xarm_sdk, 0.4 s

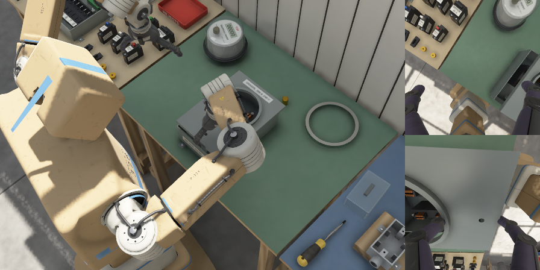R 389 3 140, -6 25 -97, -99 -16 2, 89, tips 0 -53 146, 0 53 147. L 366 282 271, 12 12 -99, 70 -71 0, 126, tips 0 92 134, 0 -91 135. Base. Camera -12 -677 1439, 25 45 -86, 82 -57 -6
right.set_servo_cartesian([389.0, 2.5, 140.4, 178.8, 14.8, -81.3])
right.set_gripper_position(599)
right.move_thumb(0.0, -52.6, 146.2)
right.move_index(0.0, 52.8, 146.8)
left.set_servo_cartesian([366.3, 281.5, 271.4, -180.0, -9.9, 44.7])
left.set_gripper_position(850)
left.move_thumb(0.0, 92.3, 134.1)
left.move_index(0.0, -91.3, 134.8)
base.move(0.0, 0.0, 0.0)

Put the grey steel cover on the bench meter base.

right.set_servo_cartesian([387.6, 22.7, 131.2, 180.4, 15.0, -81.4])
right.set_gripper_position(498)
right.move_thumb(0.0, -9.6, 137.2)
right.move_index(0.0, -10.2, 126.8)
left.set_servo_cartesian([366.3, 281.2, 271.4, -180.0, -9.9, 44.7])
left.move_thumb(0.0, 92.1, 134.7)
left.move_index(0.0, -91.8, 134.4)
